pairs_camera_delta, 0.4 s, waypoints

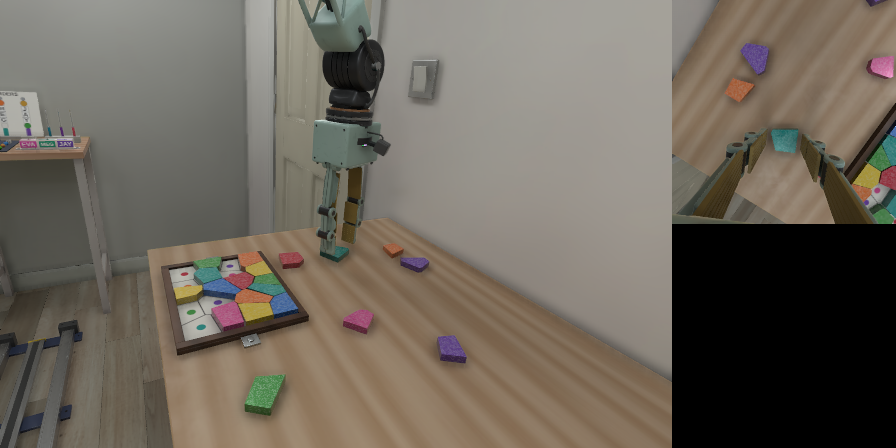R 7 27 777, -7 93 37, -58 26 -77, 66. Camera 356, 7 -93 -37

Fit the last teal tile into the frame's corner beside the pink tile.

position x=-1 y=+13 z=+5
